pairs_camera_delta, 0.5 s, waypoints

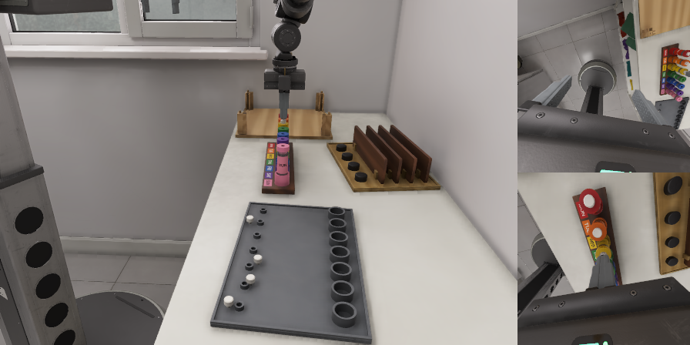R 71 -168 1119, 0 91 42, 100 3 -6, 0. L -295 -492 1182, 0 91 42, 85 22 -47, 110. Camera 473, 0 -91 -42

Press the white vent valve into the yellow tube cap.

R: position x=+0 y=+12 z=+5 | L: position x=+0 y=+0 z=+0
